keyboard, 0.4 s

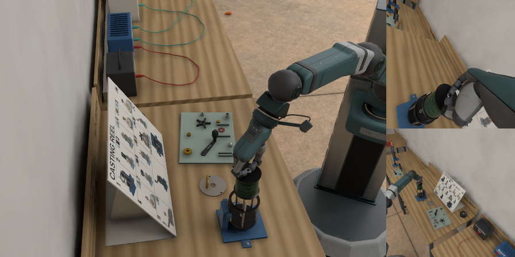R 134 756 687, 0 100 0, -78 0 -63, 4, tips 18 33 107, 18 58 108, 6 45 62. Base. Camera 969, 0 66 75, 100 0 0

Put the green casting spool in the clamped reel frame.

> f7 w1 k1 j1 x4
